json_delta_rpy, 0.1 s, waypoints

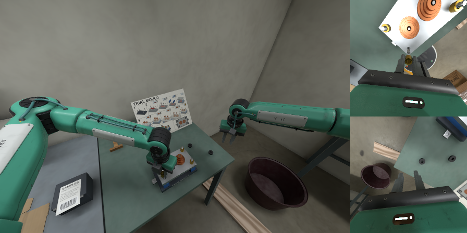R 572 -289 156, 0 -1 -100, 34 94 0, 29. L 408 48 137, 0 0 -100, -41 -91 0, 20. Base. Camera 143 -2 638, 81 -1 -59, -1 -100 0

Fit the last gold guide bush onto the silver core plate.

{"right": {"position": {"x": 0.2, "y": 0.0, "z": -0.5}, "rotation": {"roll": -0.3, "pitch": 0.0, "yaw": -0.7}}, "left": {"position": {"x": 5.6, "y": -1.7, "z": -3.9}, "rotation": {"roll": -0.1, "pitch": -0.1, "yaw": 0.1}, "grip": 0.00}, "base": {"forward": 0.0, "left": -0.1, "turn_left": 0.0}}
